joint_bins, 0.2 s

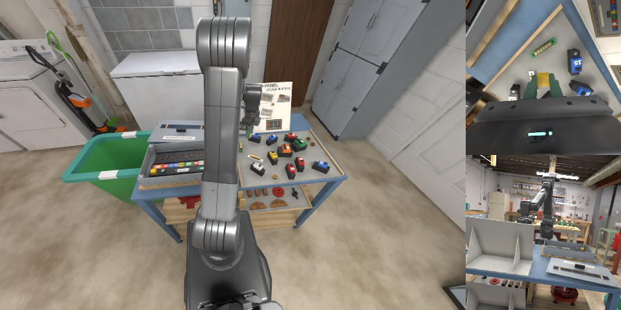R joints 18 37 83 0 60 113, 522 -217 130, 0 0 -100, 76 -65 0, 22. Torso joints 457. Camera -90 -16 667, 66 -12 -74, -18 -98 0

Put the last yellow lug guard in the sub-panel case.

108 117 147 128 120 132 1 128
